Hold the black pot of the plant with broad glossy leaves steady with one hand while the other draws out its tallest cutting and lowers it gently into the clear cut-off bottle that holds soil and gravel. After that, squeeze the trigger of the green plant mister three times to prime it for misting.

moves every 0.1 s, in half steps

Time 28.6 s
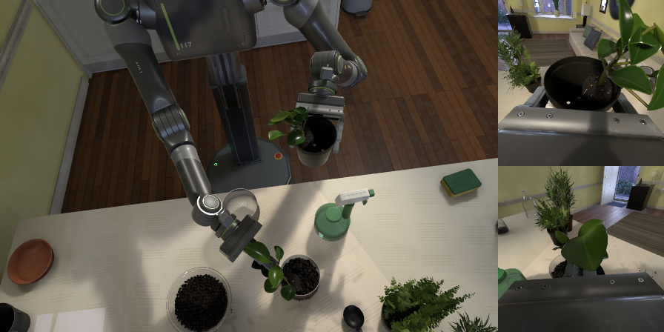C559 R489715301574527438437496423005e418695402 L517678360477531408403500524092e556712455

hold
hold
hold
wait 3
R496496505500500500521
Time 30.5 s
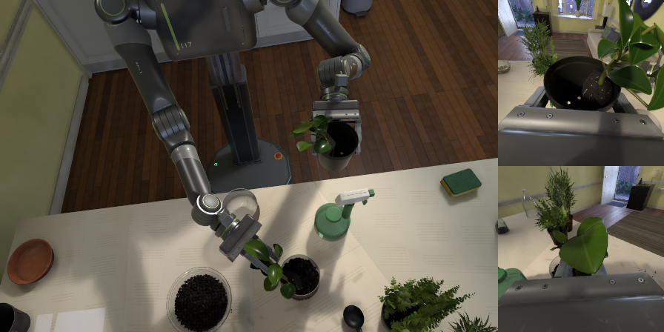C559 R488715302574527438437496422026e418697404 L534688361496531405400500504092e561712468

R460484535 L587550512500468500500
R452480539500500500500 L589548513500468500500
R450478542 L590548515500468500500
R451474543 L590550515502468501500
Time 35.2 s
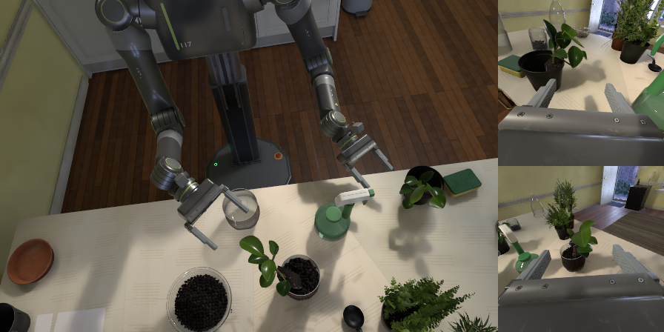C559 R465702321574527438437496422110e408715421 L567741369553529420417500445086e534726486

L410446455496546499500
L412446457496546499500
L415448459494542498500
L429456467494536498500
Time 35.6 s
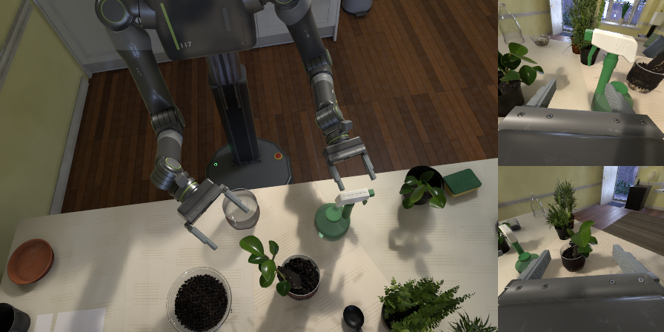C559 R465702321574527438437496422110e408715421 L549730360526526407404499473086e534727484

L443466476496528499500
L467480487498518499500
L485490496
hold
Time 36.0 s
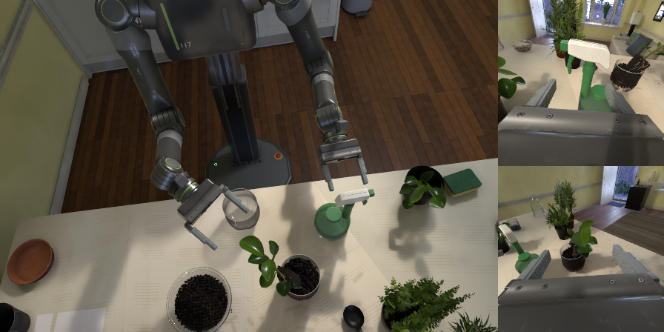C559 R465702321574527438437496422110e408715421 L543726357516525404401500484086e534727482

hold
L501506486500500500494
L503512470
L505512461
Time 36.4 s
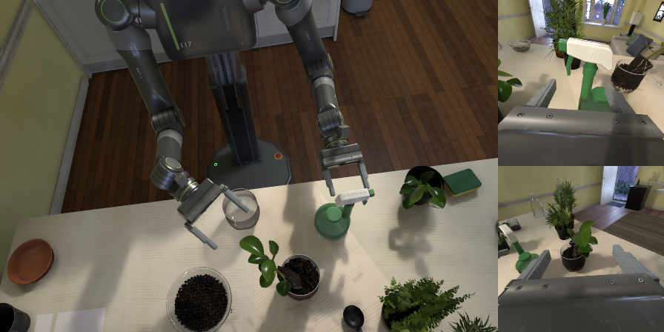C559 R465702321574527438437496422110e408715421 L544728353515525404401500484086e534727479

L506508457498500499500
L506502457
L504496460
L504494462
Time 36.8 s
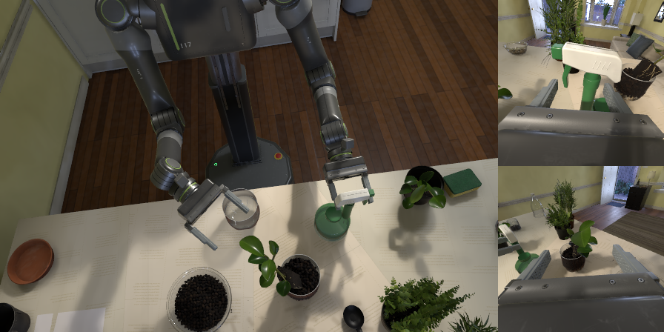C559 R465702321574527438437496422110e408715421 L546729342515524404401500484080e534726469

L503496467
L502498481
hold
L498496503
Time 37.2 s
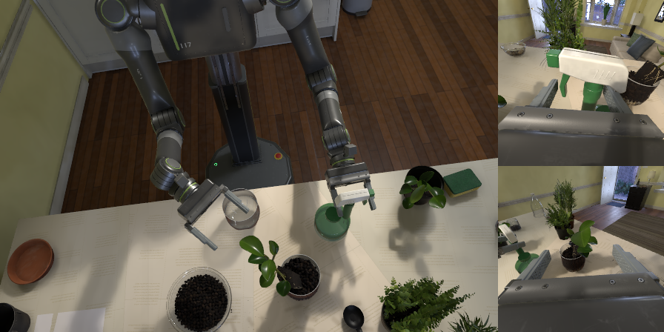C559 R465702321574527438437496422110e408715421 L546729339516524404401500484080e535726464

hold
hold
hold
L497498500500500500460
L497498500500500500460
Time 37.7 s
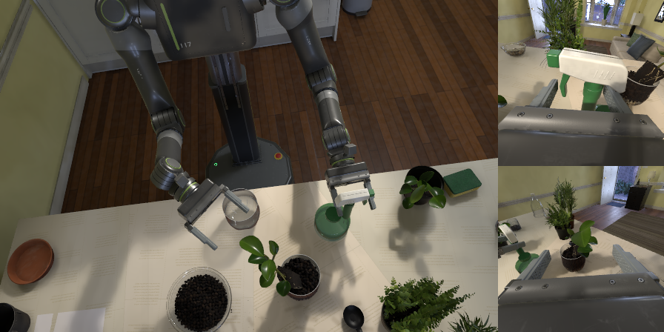C559 R465702321574527438437496422110e408715421 L546729339516524404401500484080e535726464

L498496503500500500460
hold
hold
hold
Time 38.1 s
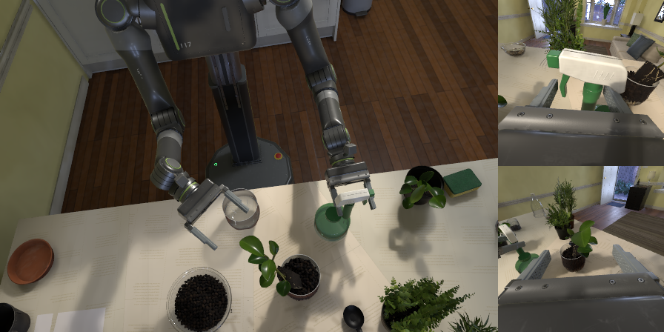C559 R465702321574527438437496422110e408715421 L546728339515524404401500484080e535726464

hold
hold
L499498502500500500469
hold
